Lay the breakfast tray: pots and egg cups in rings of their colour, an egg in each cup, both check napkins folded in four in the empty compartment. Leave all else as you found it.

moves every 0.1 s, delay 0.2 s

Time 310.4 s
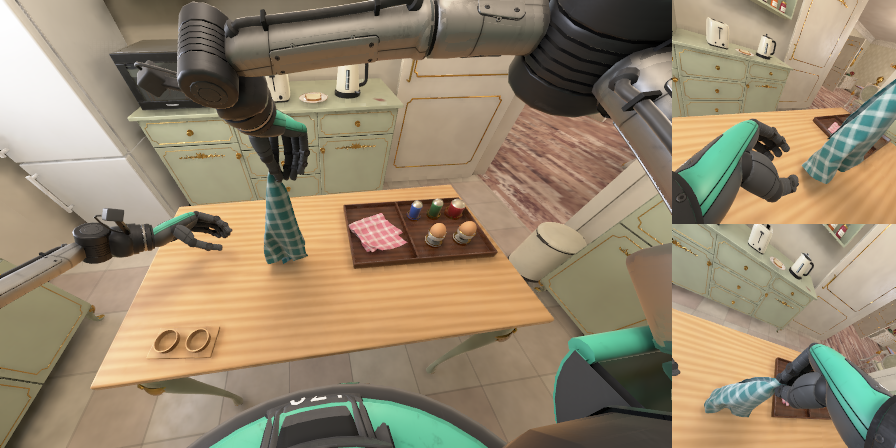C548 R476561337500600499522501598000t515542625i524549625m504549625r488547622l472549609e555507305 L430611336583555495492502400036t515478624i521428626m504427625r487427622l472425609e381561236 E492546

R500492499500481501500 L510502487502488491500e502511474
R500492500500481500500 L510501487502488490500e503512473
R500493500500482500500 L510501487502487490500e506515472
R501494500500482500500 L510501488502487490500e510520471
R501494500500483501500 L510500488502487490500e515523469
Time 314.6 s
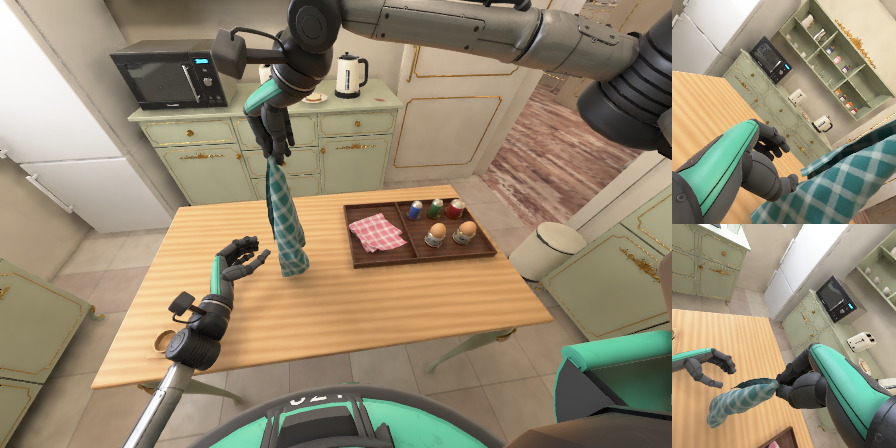C548 R476553337501600499421501561000t513543625i524548625m504550625r488547622l472549609e578515304 L458607326566509575575500434034t515478624i521429626m504428625r487428622l472426609e433599191 E492546

L506495503500491500500e524504501
L508495506500493500500e517504505
L509497511e505505512
L510498514e493506517
L509500515e486506519
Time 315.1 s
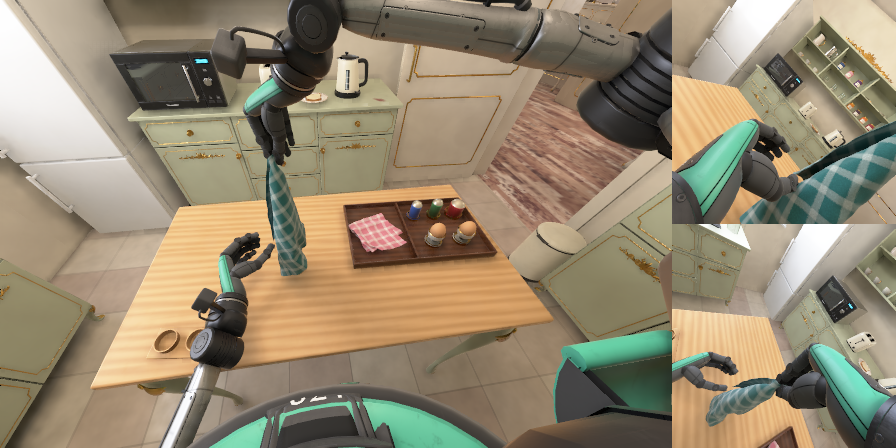C548 R476553337500600499421501561000t513543625i524548625m504550625r488547622l472549609e578514304 L460604328554509584584500446034t515478624i521429626m504428625r487428622l472426609e443601193 E492546

L509500513e486505519
L506499508e490503512
L502500503
hold
hold
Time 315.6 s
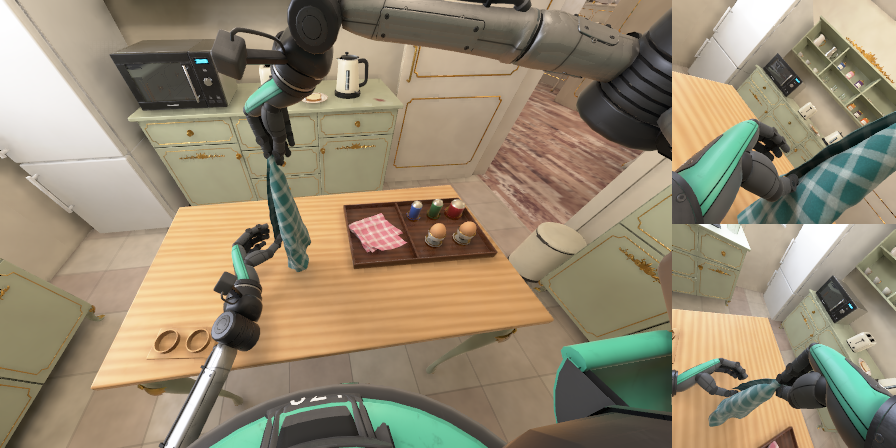C548 R476554337501600499421501561000t513543625i524548625m504550625r488547622l472549609e578515304 L465604334554509584584500446034t515478624i521429626m504428625r487428622l472426609e438603199 E492546

hold
hold
Lt500498500i500503500m500502500r500503500l500502500
Lt500495500i500506500m500504500r500506500l500505500
Li500506500m500504500l500505500
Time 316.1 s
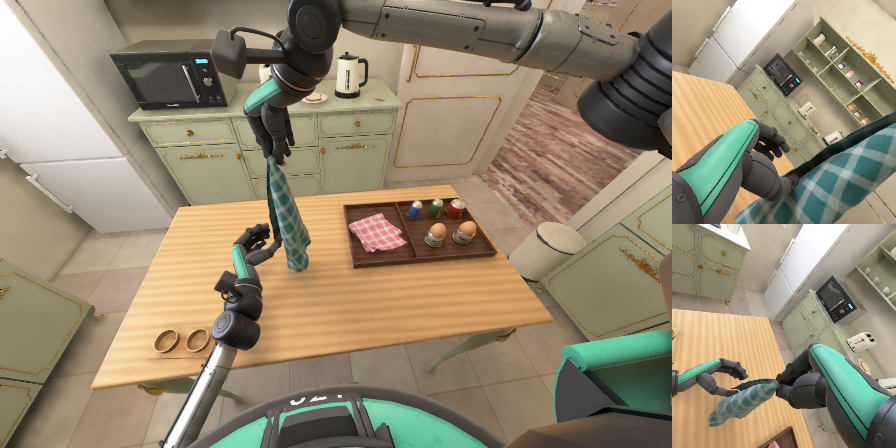C548 R476553337500600499421501561000t513543625i524548625m504550625r488547622l472549609e578515304 L464604334554509584584500446034t515478624i521429626m504428625r487428622l472426609e438603200 E492546

Lt500495500i500506500m500504500r500506500l500505500
Lt500496500i500506500m500504500r500506500l500505500
Lt500496500i500506500m500504500r500506500l500505500
Lt500496500i500506500m500505500r500506500l500505500
Lt500495500i500506500m500505500r500506500l500505500
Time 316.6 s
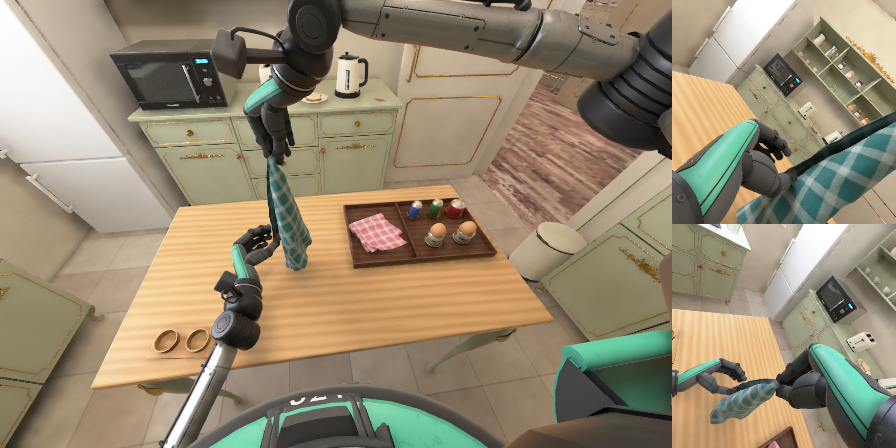C548 R476553337500600499421501561000t513543625i524548625m504550625r488547622l472549609e578515304 L464604334554509584584500446019t515471624i521438626m504435625r487438622l472434609e438603200 E492546

Lt500495500i500506500m500505500r500506500l500505500
Lt500495500i500507500m500505500r500506500l500505500
Lt500495500i500507499m500505500r500506500l500505500
Lt500495500i500507498m500505500r500506499l500506500
Lt500495500m500505500r500505499l501506500
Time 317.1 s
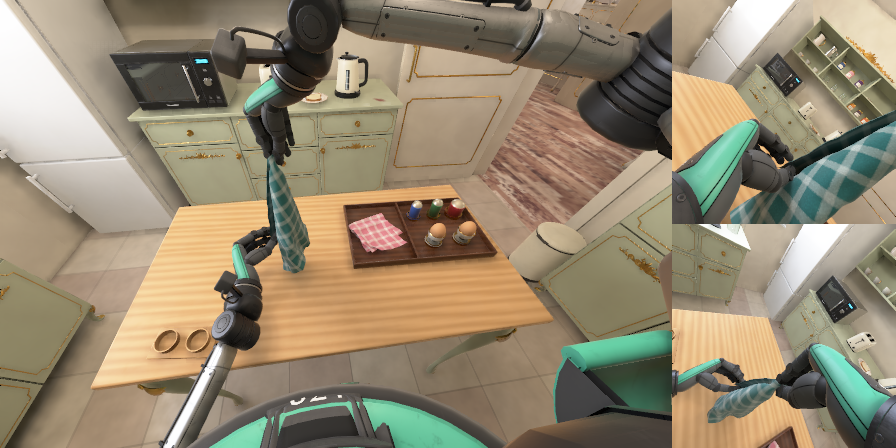C548 R476553337500600499421501561000t513543625i524548625m504550625r488547622l472549609e578515304 L464604334554509584584500446004t515464625i521447626m504442625r487447622l472442609e438603200 E492546

Lt500494500i500504499m500505500l501506500
Lt500492499m500505500r500502500l501505500
Lt500492499m500505500
Lt500493498m500501500
Lt501485495i498509497m500503498
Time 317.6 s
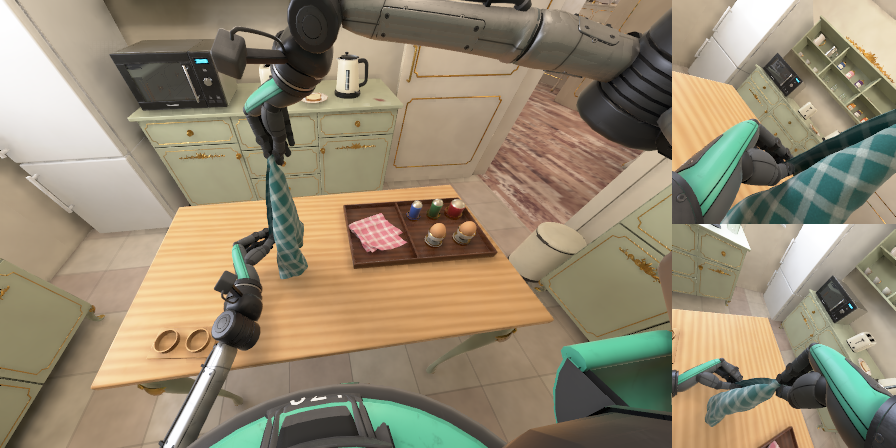C548 R476553337500600499421501561000t513543625i524548625m504550625r488547622l472549609e578515304 L464604334554509584584500446000t515461626i522449626m504450626r487453621l473450610e438603200 E492546

Lt502477491i498513495m501505497
Lt503475490i498514494
Lm501505497
hold
hold
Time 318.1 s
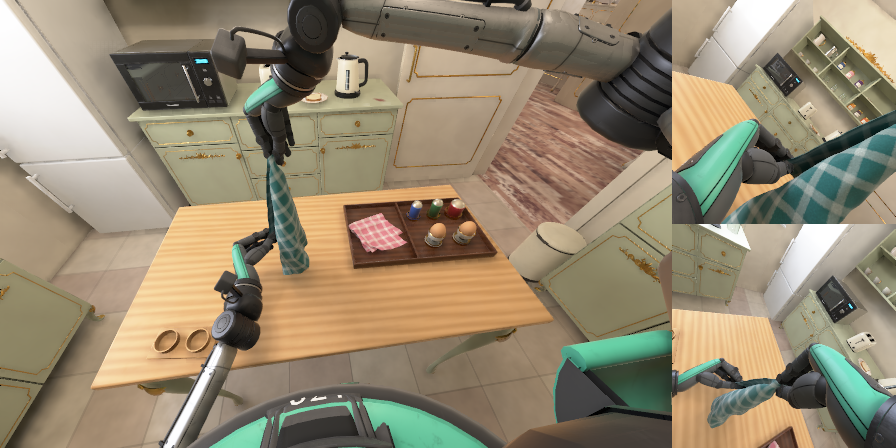C548 R476553337500600499421501561000t513543625i524548625m504550625r488547622l472549609e578515304 L464604334554509584584500446000t515459625i522450626m504451625r487453621l473451609e438603200 E492546

hold
hold
hold
hold
hold
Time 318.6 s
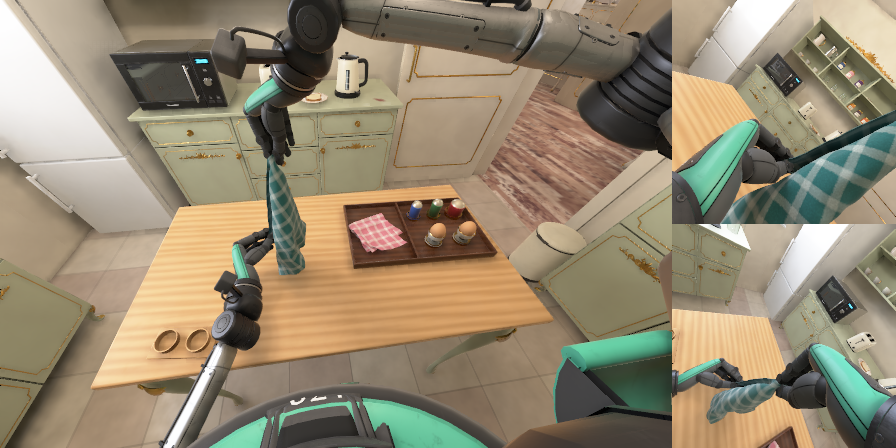C548 R476553337500600499421501561000t513543625i524548625m504550625r488547622l472549609e578515304 L464604334554509584584500446000t515458625i522449626m504451625r487453621l473451609e438603200 E492546

hold
hold
hold
hold
hold
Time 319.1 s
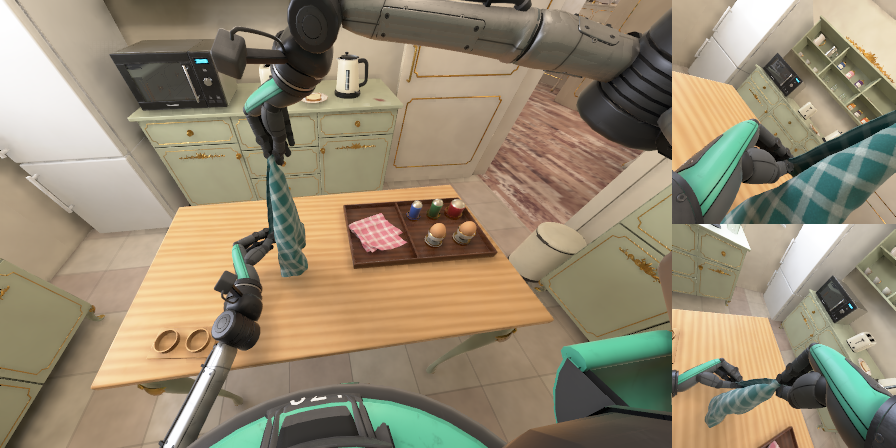C548 R476553337500600499421501561000t513543625i524548625m504550625r488547622l472549609e578515304 L464604334554509584584500446000t515458625i522449626m504451625r487453621l473451609e438603200 E492546

hold
hold
hold
hold
hold
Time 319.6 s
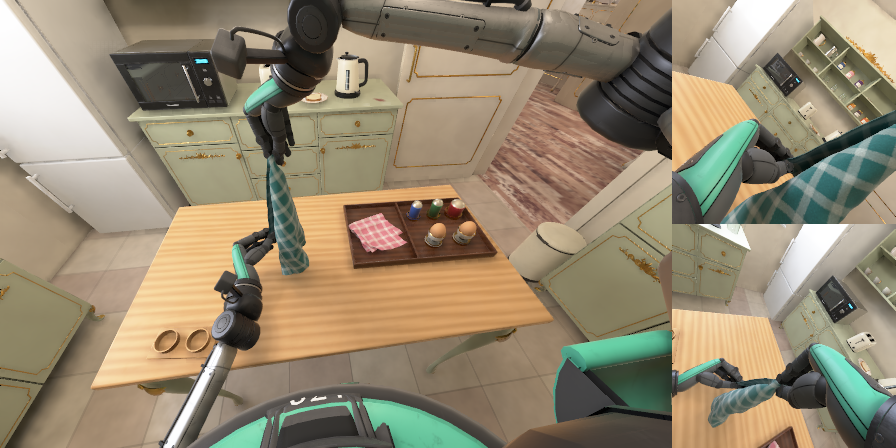C548 R476553337500600499421501561000t513543625i524548625m504550625r488547622l472549609e578515304 L464604334554509584584500446000t515458625i522449626m504451625r487453621l473451609e438603200 E492546

hold
hold
hold
hold
hold
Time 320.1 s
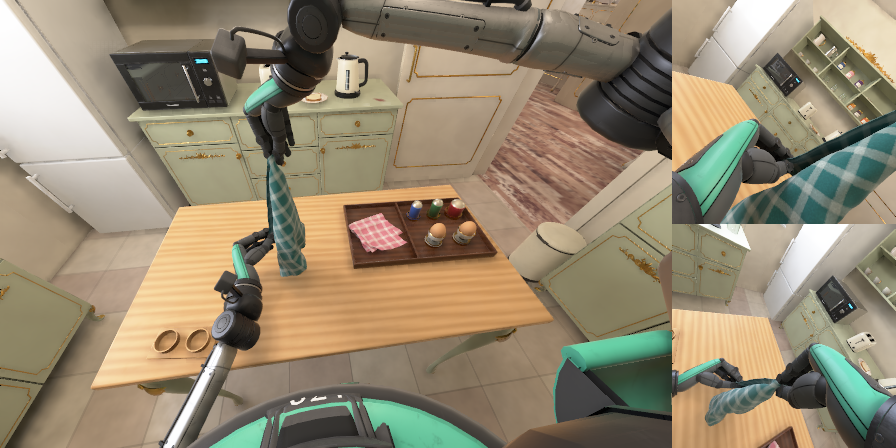C548 R476553337500600499421501561000t513543625i524548625m504550625r488547622l472549609e578515304 L464604334554509584584500446000t515458625i522449626m504451625r487453621l473451609e438603200 E492546

hold
hold
hold
hold
hold
hold
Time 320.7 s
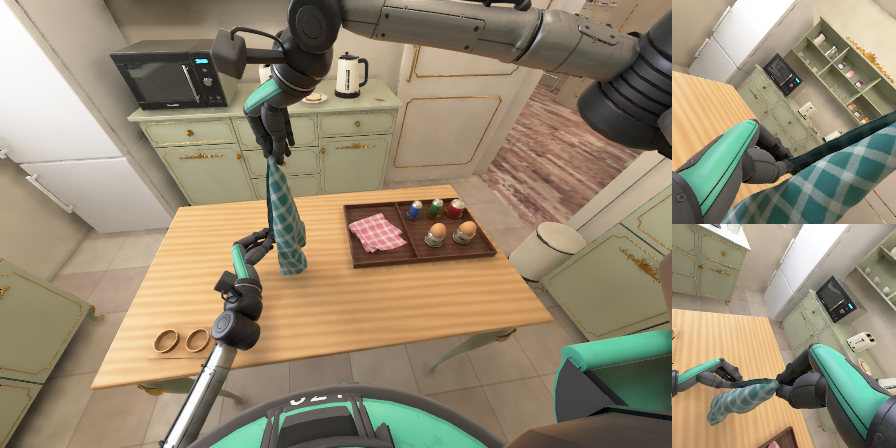C548 R476553337500600499421501561000t513543625i524548625m504550625r488547622l472549609e578515304 L464604334554509584584500446000t515458625i522449626m504451625r487453621l473451609e438603200 E492546

hold
hold
hold
hold
hold
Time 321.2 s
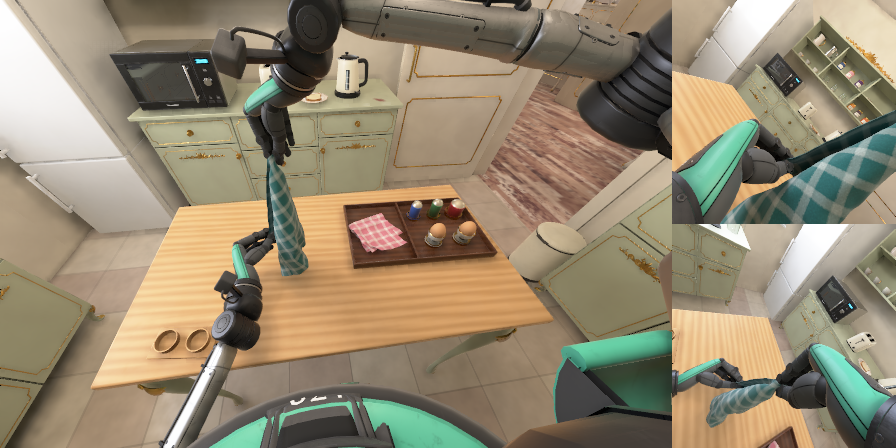C548 R476553337500600499421501561000t513543625i524548625m504550625r488547622l472549609e578515304 L464604334554509584584500446000t515458625i522449626m504451625r487453621l473451609e438603200 E492546

hold
hold
hold
hold
hold
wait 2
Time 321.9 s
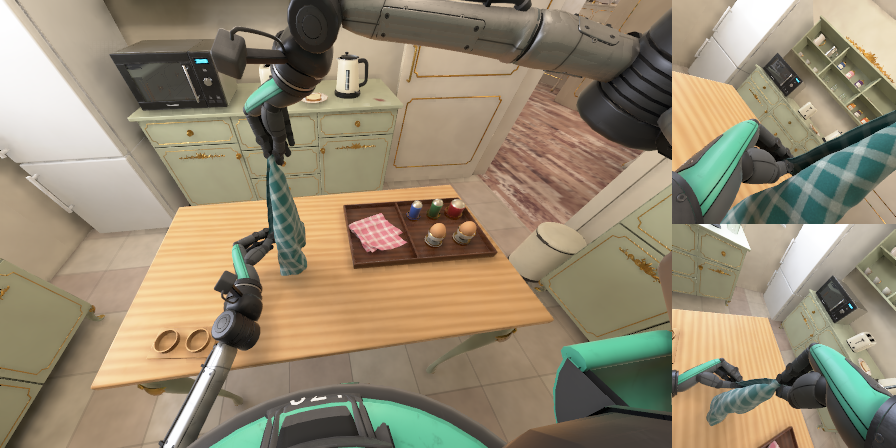C548 R476553337500600499421501561000t513543625i524548625m504550625r488547622l472549609e578515304 L464604334554509584584500446000t515458625i522449626m504451625r487453621l473451609e438603200 E492546

hold
hold
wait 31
R502500501 L498498501499503501500
R503501502500502500500 L497496502498506502500
R504501502 L494493503498511504500
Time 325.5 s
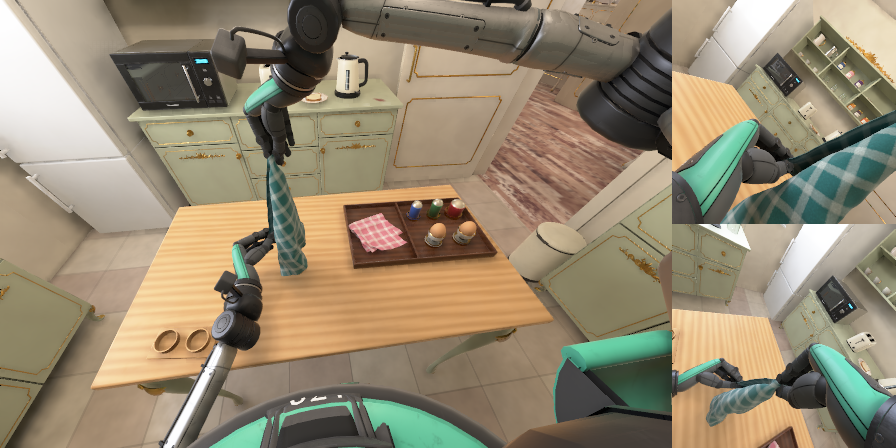C548 R476553337500600499421501561000t513543625i524548625m504550625r488547622l472549609e578515304 L464604334554509584584500446000t515458625i522449626m504451625r487453621l473451609e438603200 E492546

R504501502500503500500 L492492504497515506500
R505501503500503500500 L490491505497517508500
R505501504500504500500 L490490505496518508500
R507502505500505500500 L491490505496518508500
R509502506500506500500 L491490506496518508500e439446535
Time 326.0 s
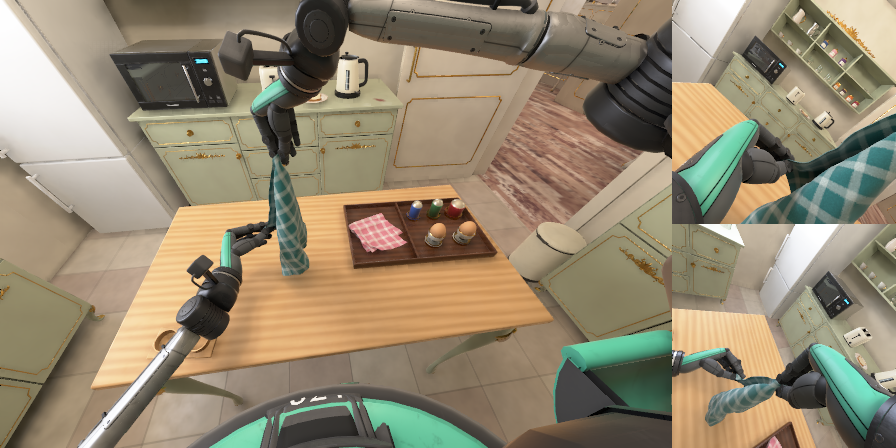C548 R479554339500600499424501566000t513543625i524548625m504550625r488547622l472549609e580515304 L461601336572520567567505426000t515457625i522449626m504451625r487453621l473451609e405593210 E492546

R510503506500506500500 L492490506496518508500e447440536
R510502506500506500500 L491491506496518508500e458440533
R509503505500505500500 L491492505496516508500e471447527
R508502505500505500500 L492492504497515507500e480454523
R507503505500505499500 L494492503497514506500
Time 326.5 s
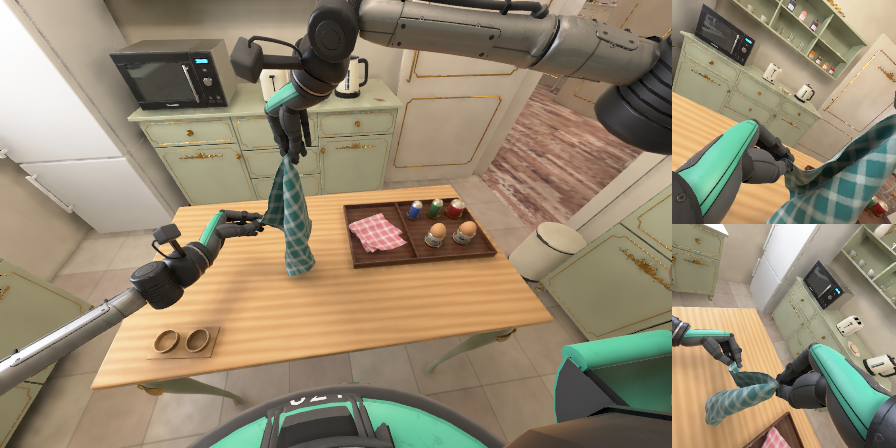C548 R483555341500600499431500572000t513543625i524548625m504550625r488547622l472549609e582515303 L457597338584533543544507410000t515457625i522448626m504451625r487453621l473451609e384571224 E492546

R507503504500505499500 L495493503497513506500
R506503504500504500500 L495493504497512506500
R507503505500505500500 L494492504497513506500
R508504506500506500500 L493491505497516507500e499473518
R509504506500506500500 L493490506497518509500e501481516
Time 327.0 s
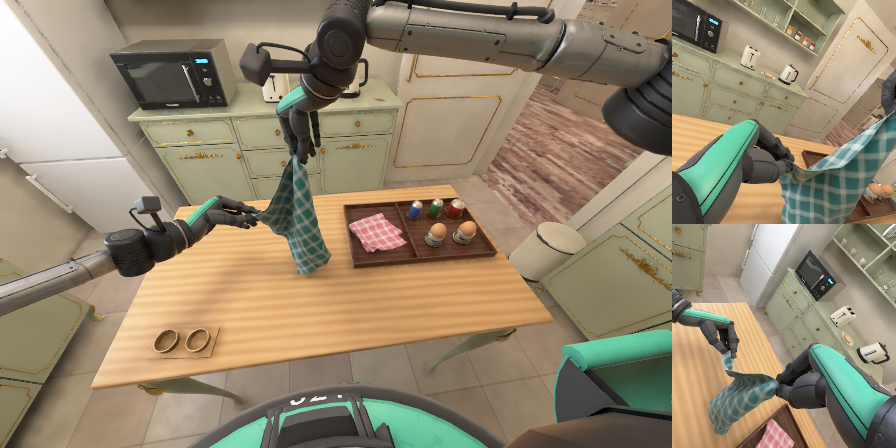C548 R487557344500600499438501578000t513543625i524548625m504550625r488547622l472549609e584515302 L453593339587544520520505402000t514456625i522448626m504450625r487453621l473451609e377547237 E492546

R508504506500506500500 L494491506496518509500e504489519
R507504506500506500500 L494489506496515510500e504492516
R506505505500506500500 L494488505498509512500
R506505505501506500500 L494487504500503515500
R506505505501506500500 L496487503500500516500
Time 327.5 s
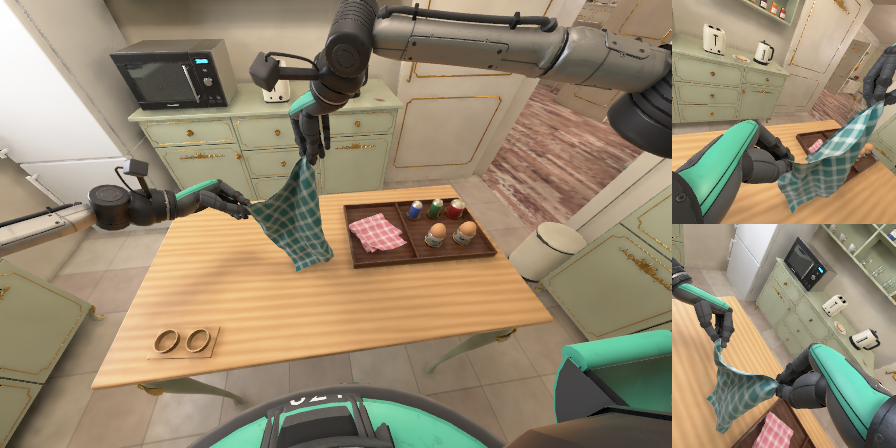C548 R490560347500600499447501585000t513543625i524548625m504550625r488547622l472549609e585516302 L450589341581559495493500400000t514456624i522448626m504450625r487453621l473451609e378541244 E492546

R506505505500506500500 L496486503501499517500
R506505505500506500500 L496486504501499517500
R506505505500506500500 L496486504501499517500
R506505505500506499500 L497486504501499517500
R505505505500506499500 L497485504501499517500
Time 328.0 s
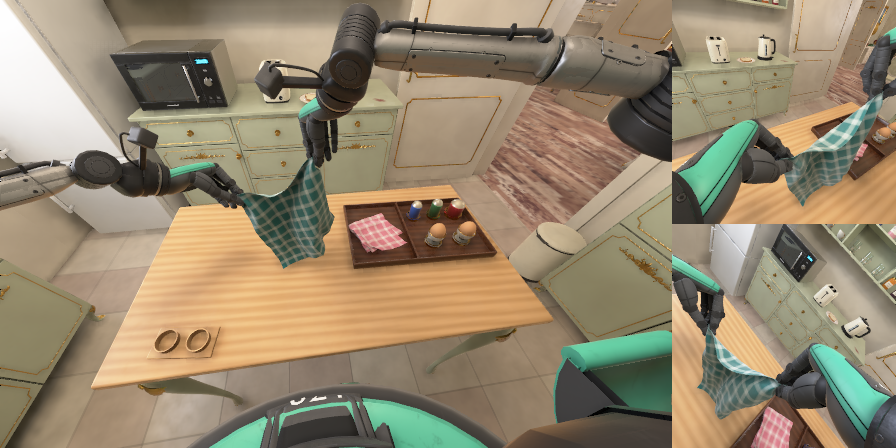C548 R493562350500600499455500589000t513543625i524548625m504550625r488547622l472549609e586517302 L447583343563577496494499400000t514455624i522448626m504451625r487453621l473451609e378533246 E492546

R504505505500505500500 L497485504501499517500
R504506505500505500500 L497485504501499517500
R505506505500506500500 L498486504501499517500
R504506504500505500500e500498500 L499486504500499517500e508482511
R504505504500505500500 L499486504500499517500e509482512
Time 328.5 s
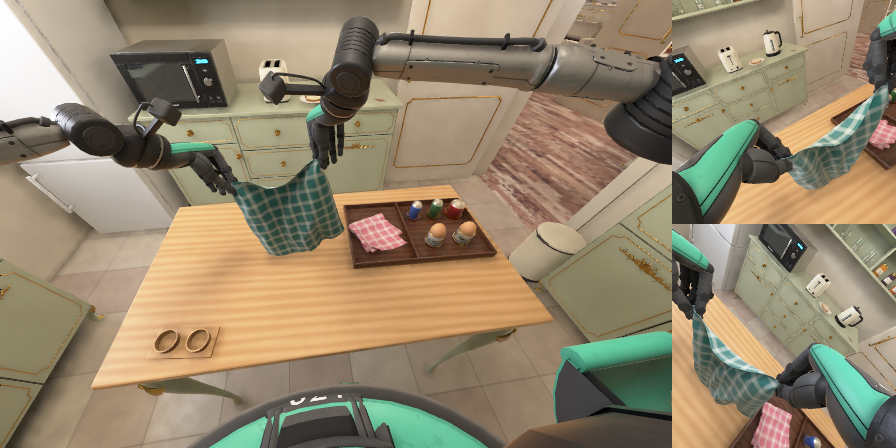C548 R496565352500600499464501593000t513543625i524548625m504550625r488547622l472549609e586517302 L444576345538592498497499400000t515455624i522448626m504451625r487453621l473451609e380525249 E492546

R503504503501504500500 L498486504501499516500e509483511
R503503502500503500500 L498487503501499516500
R502502502500503500500 L498487503501500515500
R502503502500503500500 L499490502500500513500
R502503502 L499494502500500509500
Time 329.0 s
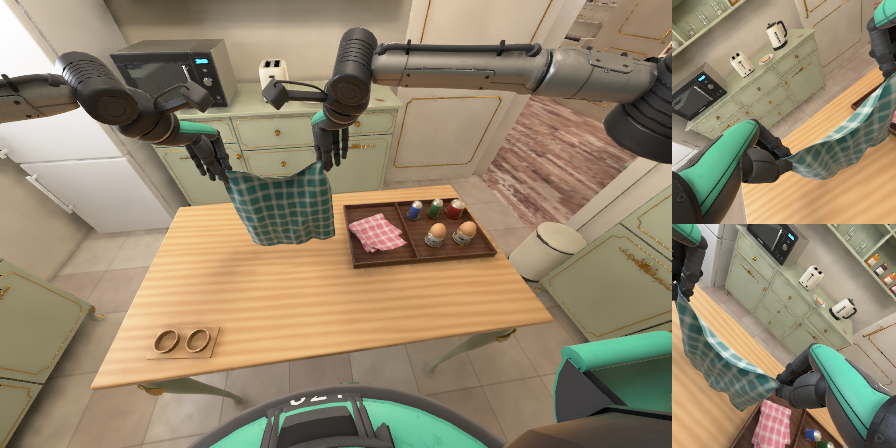C548 R497567354500600499471501596000t513543625i524548625m504550625r488547622l472549609e586517302 L442570347510599500499500400000t515455624i522447626m504451625r487453621l473451609e384517254 E492546

R501501501500501500500 L499496501
hold
hold
hold
hold
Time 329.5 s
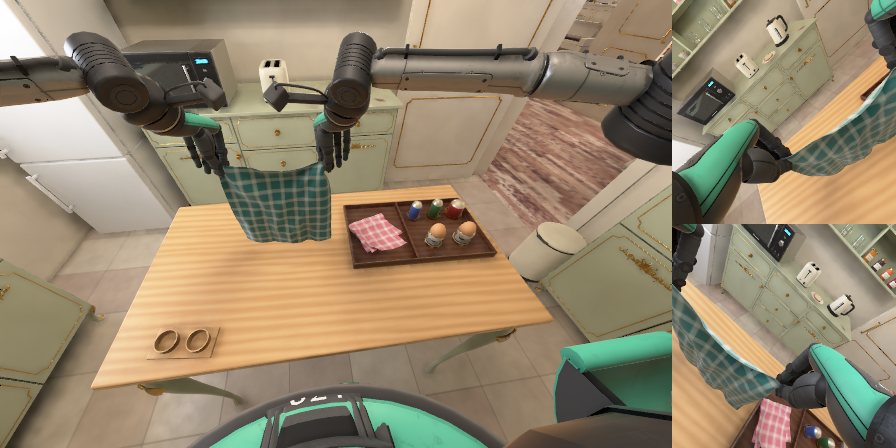C548 R498568355500600499473501596000t513543625i524548625m504550625r488547622l472549609e585518302 L441567348500600500499500400000t515455624i522447626m504451625r487453621l473451609e387514257 E492546

hold
hold
hold
hold
hold
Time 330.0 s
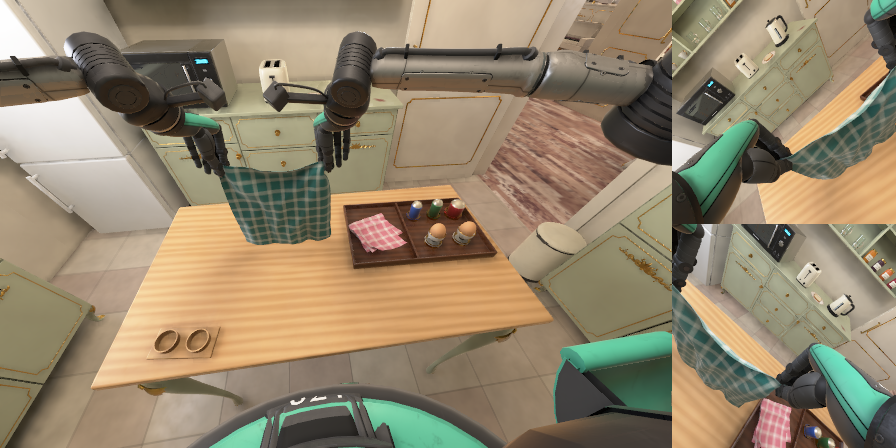C548 R498568355500600499473501596000t513543625i524548625m504550625r488547622l472549609e585518302 L441568348500600500499500400000t515455624i522447626m504451624r487453621l473451609e387514257 E492546

hold
hold
hold
hold
hold
hold
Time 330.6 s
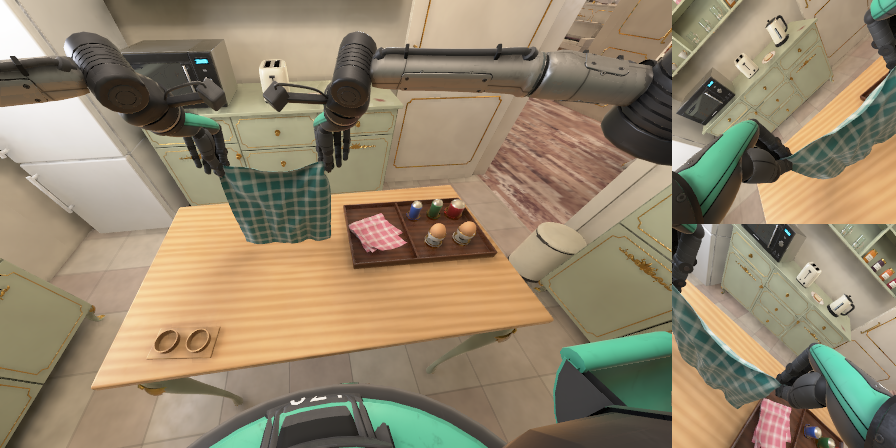C548 R498568355500600499473501596000t513543625i524548625m504550625r488547622l472549609e585518302 L441568348500600500499500400000t515455624i522447626m504451625r487453621l473451609e387514257 E492546

hold
hold
R500502507501500500500 L499502507501500500500
R499505515502500500500 L498505516502500500500
R497509527503500501500 L496509527504500500500
R496512533504500502500 L495512533505500500500
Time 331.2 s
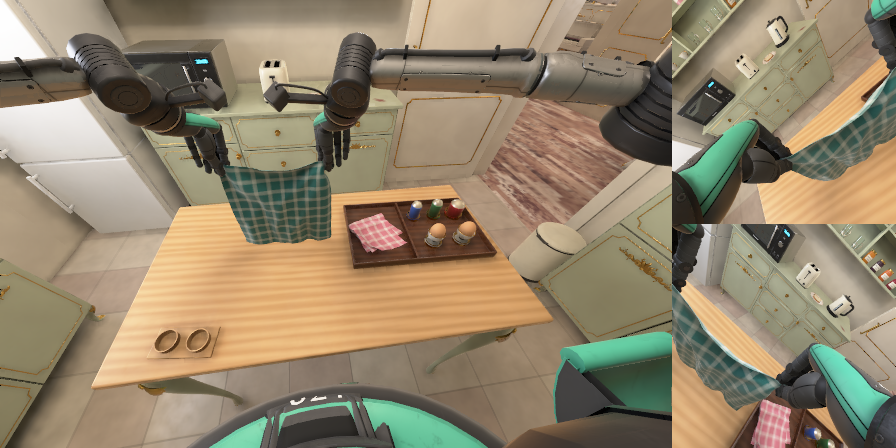C548 R498569358500600501473499596000t513543625i524548625m504550625r488547622l472549609e584518303 L441568351500600501499501400000t515455624i522447626m504451624r487453621l473451609e388514259 E492546

R498515528504500501500 L496515528e509503514
R500518515 L497517515502499500500
R502517492499500500500e502504500 L500517492500499500500
R504516472497500500500e508500497 L503517472497500500500
R505514462496500499500 L504515462495500500500
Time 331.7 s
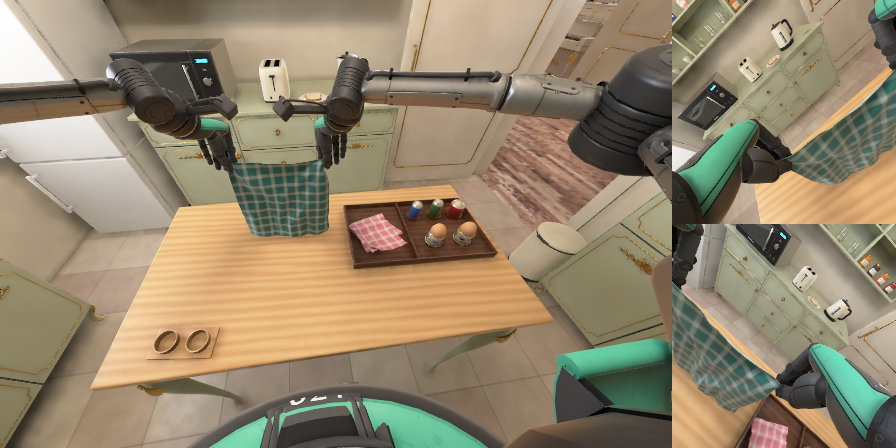C548 R497577367499600503473496596000t513543625i524548625m504550625r488547622l472549609e581523304 L439576360500600505499505400000t515455624i522447626m504451624r487453621l473451609e390517263 E492546

R505515462495500498500 L504515461494500500500
R505516464495500498500 L504516463495500501500
R505517465495500499500 L505516465495500501500
R505517466495500499500 L504517466495500500500e492504487
R504517467495500498500 L504518467495500500500e493502488
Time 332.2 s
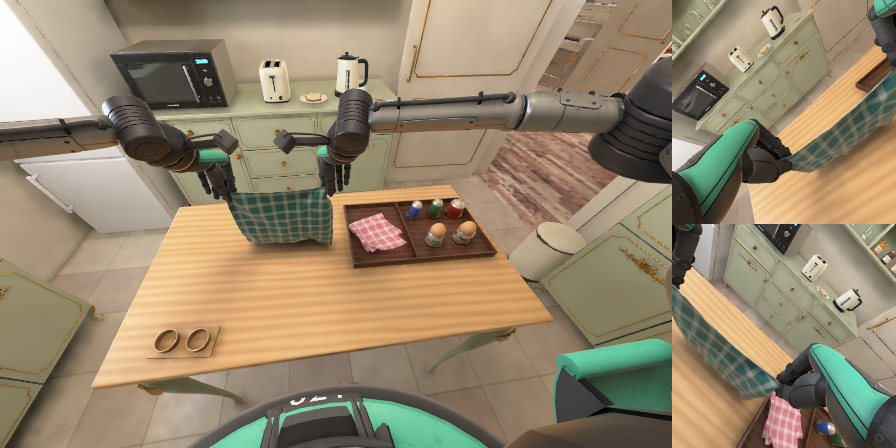C548 R499585348501600496473504596000t513543625i524548625m504550625r488547622l472549609e588524303 L442584341500600497499497400000t515455624i522447626m504451624r487453621l473451609e385519256 E492546

R504520469495500498500 L504520469495500500500
R503522470495500499500 L504522471495500500500
R504524472496500499500e503506499 L504524473495500500500
R504524474496500499500 L503524473495500500500
R503524475496500499500 L503523474496500500500
